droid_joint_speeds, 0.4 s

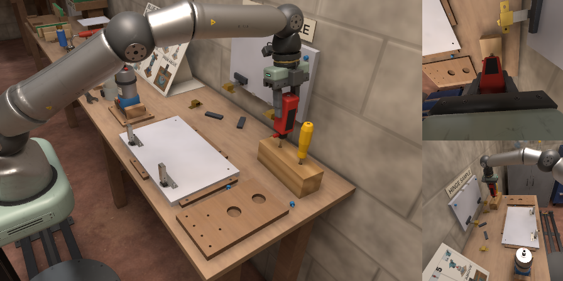R joints 30 52 25 46 -32 83 -95, 675 -279 191, -1 -21 -98, 100 -9 1, 42. Torso joints 450. Camera 90 -778 624, 46 67 -58, 83 -56 1

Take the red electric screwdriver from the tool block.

[-0.07, -0.04, -0.01, -0.35, 0.02, 0.35, -0.12, 0.71, 0.000]
